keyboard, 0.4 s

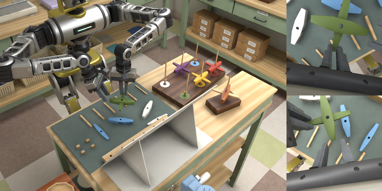R -168 838 932, 42 91 -5, -13 0 -99, 29. L -90 855 980, -3 99 -10, -99 -2 10, 11. Base. Camera 964, 0 67 74, 100 0 0

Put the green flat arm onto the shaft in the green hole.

R> a20 f3 s28 i3 e13 j5 L> d34 r14 s2 q6 x11
